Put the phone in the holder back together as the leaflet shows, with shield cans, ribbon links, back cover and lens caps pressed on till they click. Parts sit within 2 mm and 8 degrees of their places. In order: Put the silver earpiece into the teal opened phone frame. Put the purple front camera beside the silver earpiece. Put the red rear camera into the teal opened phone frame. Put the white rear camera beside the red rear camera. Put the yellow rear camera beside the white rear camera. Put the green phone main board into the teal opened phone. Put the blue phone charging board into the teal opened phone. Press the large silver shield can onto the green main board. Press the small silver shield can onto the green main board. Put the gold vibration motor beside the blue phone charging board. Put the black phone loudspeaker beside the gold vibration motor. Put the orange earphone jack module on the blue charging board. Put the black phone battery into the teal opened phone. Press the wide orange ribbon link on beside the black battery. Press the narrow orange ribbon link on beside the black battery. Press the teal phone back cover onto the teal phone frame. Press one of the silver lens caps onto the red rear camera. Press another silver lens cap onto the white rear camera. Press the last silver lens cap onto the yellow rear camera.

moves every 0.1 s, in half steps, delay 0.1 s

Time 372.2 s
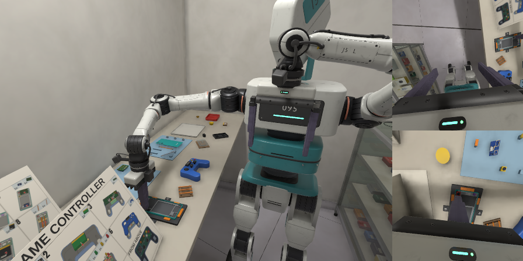C522 R449646410500600499534500594000e459564484 L553567377500600500409500542128e626512362

hold
hold
R500494500
R499480502
R495456511
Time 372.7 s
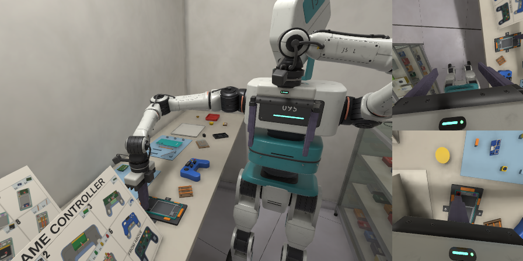C522 R449646410500600500533500594000e459564483 L553567377500600500409500542128e626512362

R489442526500500500525
R478452552
R467472575
R463488587
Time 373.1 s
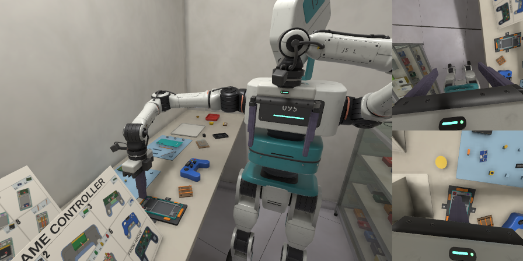C522 R446635416500600499534501594000e460561490 L553567377500600500409500542128e626512362

R461496590
R463502587
R467508580503498499500
R473518563e514494534
